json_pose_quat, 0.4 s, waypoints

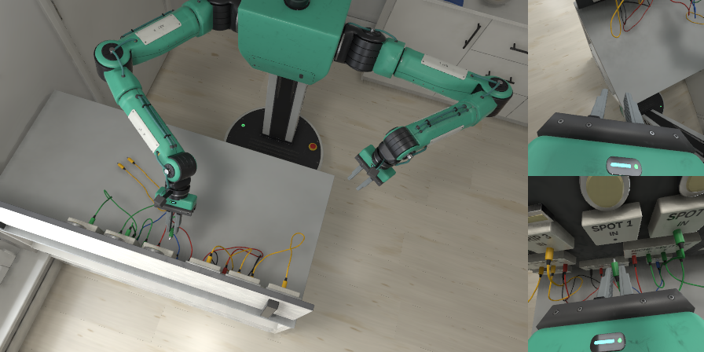R 783 -145 282, 64 4 -76, 5 -100 -1, 12. L 475 343 322, 27 -29 -92, -56 -82 9, 31. Base. Camera 1031 149 1468, -39 -7 -92, -30 95 6
{"right": {"position": [0.783, -0.145, 0.282], "rotation": [0.012, -0.939, -0.025, -0.344], "gripper": 0.012}, "left": {"position": [0.475, 0.343, 0.322], "rotation": [0.099, 0.938, -0.283, 0.175], "gripper": 0.031}, "base": [0.000, 0.000, 0.000]}

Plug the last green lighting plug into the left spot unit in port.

{"right": {"position": [0.798, -0.145, 0.281], "rotation": [0.000, -0.939, -0.002, -0.344], "gripper": 0.000}, "left": {"position": [0.475, 0.342, 0.322]}}
